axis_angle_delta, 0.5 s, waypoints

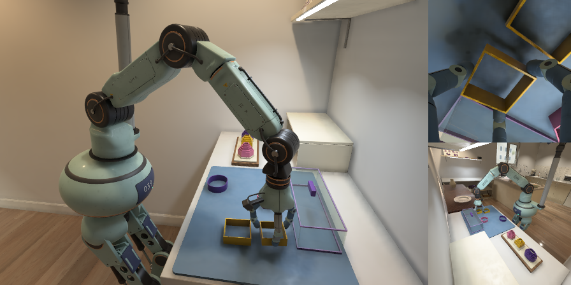R 538 -195 42, -1 0 -100, -11 99 0, 72, tips 0 -42 147, 39 22 146, -39 22 146. Base. Camera 476 -740 525, -16 91 -38, 99 17 -2

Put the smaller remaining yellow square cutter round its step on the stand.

position: -1.2 8.0 5.6; rotation: 0.15 -0.18 -0.97 0.8; gripper: 5.7; thumb: 0.0 0.7 -0.1; index: -1.1 -0.5 -0.2; middle: 1.1 -0.6 -0.2
base: 0.0 0.0 0.0
